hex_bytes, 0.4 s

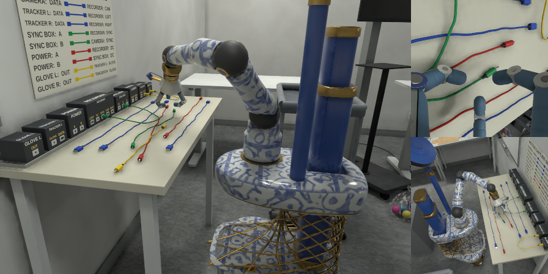R -153 304 1237, -14 82 55, 75 -28 60, 40, tips 0 -28 133, 25 14 133, -24 14 133. Base. Camera 1156, 0 35 94, 100 -1 0

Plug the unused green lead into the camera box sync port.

78B8D089677577C904B71800800800800800800800800800800800800
